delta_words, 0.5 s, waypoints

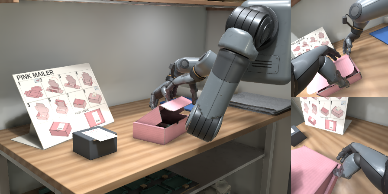R 74 414 1522, 5 74 -67, -88 35 32, 31, tips 17 23 124, 26 71 125, 6 70 124, -15 71 121. L 160 336 1399, 0 96 28, 84 15 -53, 83, tips 17 3 124, 28 -96 125, 6 -96 125, -17 -96 121. Base. Camera 1292, 0 23 97, 100 -1 0

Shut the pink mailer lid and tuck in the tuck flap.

R right 2 down 10 near 2 close 1t501500500i500500500m500499500r500500500 L left 2 down 3 near 2 tipaway 2 tipleft 1 close 23t500489500i499511500m500513500r501511500 B500500500
